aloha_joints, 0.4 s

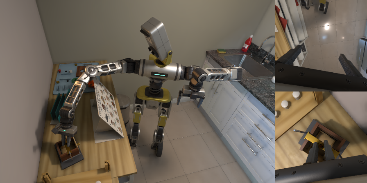R joints 105 52 -136 53 -59 47 -4, 589 -509 100, 38 -3 -93, -8 -100 0, 18. L joints 132 45 -102 108 -56 99 -117, 364 175 345, 0 0 -100, 0 100 0, 110. Torso joints 476. Base. Camera 1122 -102 1047, -75 -3 -66, -11 99 8
[2.309, 0.783, -1.774, 1.884, -0.981, 1.723, -2.047, 1.00, 1.827, 0.900, -2.378, 0.921, -1.024, 0.825, -0.071, 0.16, 0.476, 0.000, 0.000, 0.000]

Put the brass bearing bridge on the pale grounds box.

[2.309, 0.785, -1.774, 1.886, -0.981, 1.723, -2.047, 1.00, 1.788, 0.895, -2.365, 0.908, -1.019, 0.802, -0.078, 0.00, 0.476, 0.000, 0.000, 0.000]
